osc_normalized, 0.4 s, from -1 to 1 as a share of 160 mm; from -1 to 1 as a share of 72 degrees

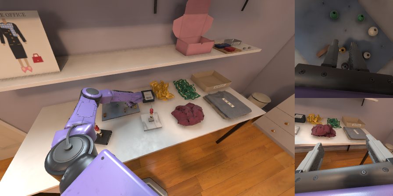R 317 -460 1159, 84 53 -12, 53 -76 38, 94. L 513 544 854, -4 64 -76, 100 6 0, 26. Head 34 45. Camera 118 46 1543, 59 40 -71, 56 -83 0

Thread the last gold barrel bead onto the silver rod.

[0.000, 0.000, 0.000, 0.000, 0.000, 0.000, -1.00, 0.000, 0.015, -0.096, 0.000, 0.000, 0.000, 0.44, 0.000, 0.000]
